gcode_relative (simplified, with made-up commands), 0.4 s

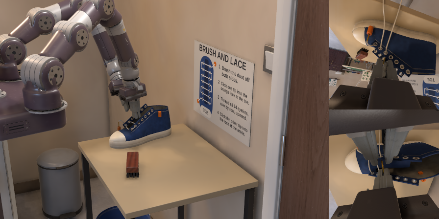R 473 -15 117, 10 -3 -99, 99 5 10, 2. L 472 40 131, -3 -69 -72, 100 -2 -2, 12. Base. Camera -353 -1557 782, 50 80 -35, 85 -53 -1

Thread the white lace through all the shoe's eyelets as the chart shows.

T1 G91 G1 X-1.1 Y-3.3 Z4.2 A15.8 B0.6 C0.0 S0.3
T2 G91 G1 X-1.5 Y-10.4 Z4.7 A16.9 B1.9 C-0.2 S12.1
